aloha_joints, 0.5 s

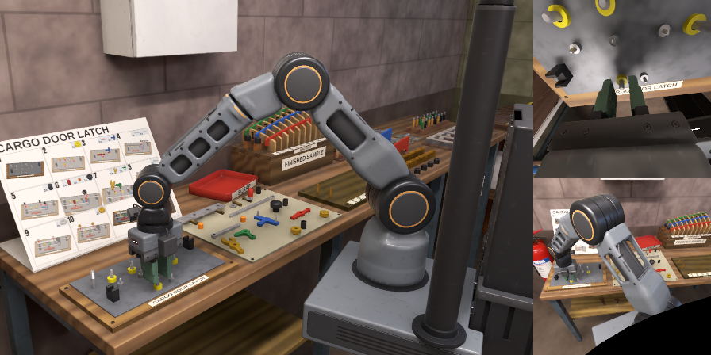R joints -30 36 97 0 46 45, 481 242 46, 1 0 -100, -26 -97 0, 22. Torso joints 510. Base. Camera -83 941 562, 40 -86 -33, -90 -43 3
[-0.521, 0.634, 1.693, -0.002, 0.808, 0.781, 0.24, 0.510, 0.000, 0.000, 0.000]

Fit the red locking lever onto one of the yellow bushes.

[-0.388, 0.450, 1.883, -0.002, 0.800, 0.825, 0.39, 0.510, 0.000, 0.000, 0.000]
